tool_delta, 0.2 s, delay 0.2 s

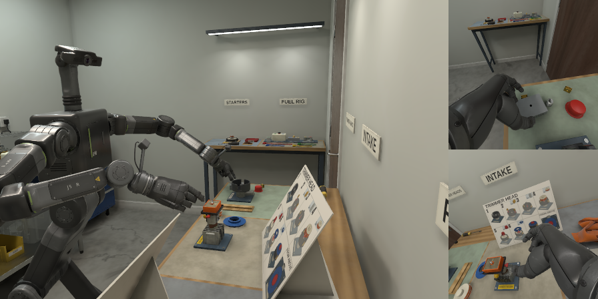R -108 319 868, 41 58 71, 86 1 -51, 40, tips 15 9 125, 15 84 126, 6 44 74, -10 40 66, -22 39 59. L 37 487 1582, 53 85 -5, -10 0 -100, 43, tips 15 -7 124, 15 -86 125, 6 -43 75, -10 -40 66, -22 -39 60. Base. Camera 1420, -1 20 98, 100 3 0

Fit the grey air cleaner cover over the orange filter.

R500501500500500500501t500500500i500500500m500500500r500500499l500500500 L509502534t500500500i500500500m500500500r500500500l500500500 B500500500
